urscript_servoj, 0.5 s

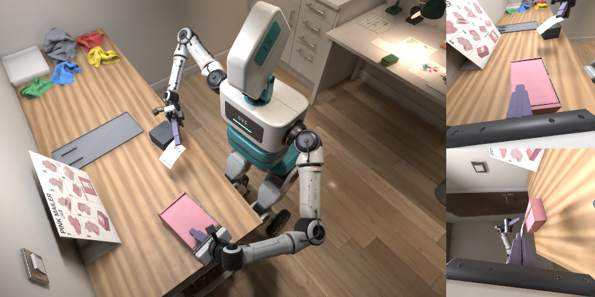R joints 58 110 -94 136 18 34 -35, 337 -207 170, 52 84 -14, -24 -1 -97, 0. L joints 57 41 -42 81 -76 82 -58, 540 134 125, 4 -76 -64, -100 -5 0, 0. Torso joints 298. Base. Camera 688 494 1157, -39 -44 -81, -73 69 -3
servoj([1.0176, 1.9171, -1.6472, 2.3780, 0.3078, 0.5932, -0.6047]) # right
rq_move(254) # right
servoj([1.0030, 0.7225, -0.7373, 1.4196, -1.3251, 1.4361, -1.0091]) # left
rq_move(255) # left
set_torso([0.298])
set_base([0.000, 0.000, 0.0000])

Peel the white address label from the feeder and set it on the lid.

servoj([1.1664, 1.5311, -1.6879, 2.3974, 0.8353, 0.2199, -1.0909]) # right
rq_move(255) # right
servoj([1.0022, 0.7227, -0.7368, 1.4194, -1.3242, 1.4358, -1.0102]) # left
set_base([0.000, 0.000, 0.0001])
